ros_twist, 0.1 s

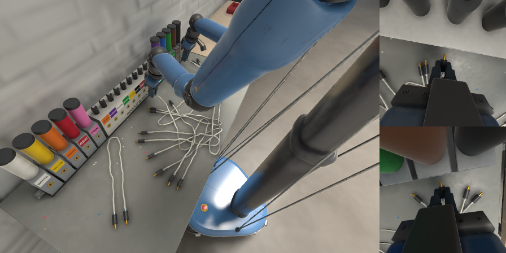R 559 -397 908, 27 1 -96, 4 -100 0, 14. L 544 -44 904, 27 1 -96, 3 -100 0, 14. Base. Camera 99 460 1507, 25 -55 -80, -88 -47 5

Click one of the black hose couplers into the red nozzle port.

right_twist: {linear: {x: 0.000, y: 0.000, z: 0.000}, angular: {x: 0.00, y: 0.00, z: 0.00}}
right_gripper: {position: 0.000}
left_twist: {linear: {x: 0.042, y: 0.006, z: -0.003}, angular: {x: 0.00, y: 0.00, z: 0.00}}
left_gripper: {position: 0.000}
cmd_vel: {linear: {x: 0.000, y: 0.000}, angular: {z: 0.00}}
